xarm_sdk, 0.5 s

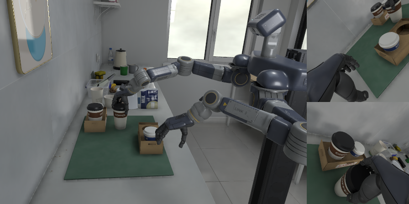R 705 -72 118, 7 -5 -100, 84 -54 9, 77, tips 15 4 125, 21 98 126, 4 93 125, -13 91 122, -28 92 108. L 426 270 138, 14 -1 -99, -99 7 -14, 68, tips 15 -6 124, 21 -89 126, 4 -88 125, -12 -89 122, -27 -90 109. Base. Camera 437 1084 584, 8 -94 -33, -99 -10 6
right.set_servo_cartesian([704.9, -72.4, 117.6, 175.0, -0.1, 57.3])
right.set_gripper_position(681)
right.move_thumb(15.4, 3.6, 125.0)
right.move_index(20.9, 97.6, 126.1)
right.move_middle(3.7, 93.4, 125.4)
right.move_ring(-12.8, 91.2, 121.7)
right.move_little(-27.7, 91.7, 108.4)
left.set_servo_cartesian([426.0, 269.5, 138.1, -172.1, 0.0, -94.2])
left.set_gripper_position(601)
left.move_thumb(14.9, -5.5, 124.2)
left.move_index(21.0, -88.5, 125.5)
left.move_middle(4.0, -88.3, 125.3)
left.move_ring(-12.2, -89.2, 121.6)
left.move_little(-27.2, -90.5, 108.8)
base.move(0.0, 0.0, 0.0)

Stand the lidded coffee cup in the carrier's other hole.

right.set_servo_cartesian([703.6, -71.6, 135.8, 175.1, 0.0, 57.8])
right.set_gripper_position(532)
right.move_thumb(15.4, 18.9, 124.8)
right.move_index(20.9, 90.7, 127.5)
right.move_middle(3.7, 87.1, 125.4)
right.move_ring(-12.8, 89.6, 121.7)
right.move_little(-27.7, 93.3, 108.3)
left.set_servo_cartesian([426.4, 269.5, 137.9, -172.1, 0.0, -94.2])
left.set_gripper_position(604)
left.move_thumb(15.2, -5.2, 124.2)
left.move_index(20.9, -87.9, 125.1)
left.move_middle(4.0, -87.8, 125.3)
left.move_ring(-12.2, -89.0, 121.6)
left.move_little(-27.9, -91.1, 108.6)
base.move(0.0, 0.1, 0.0)
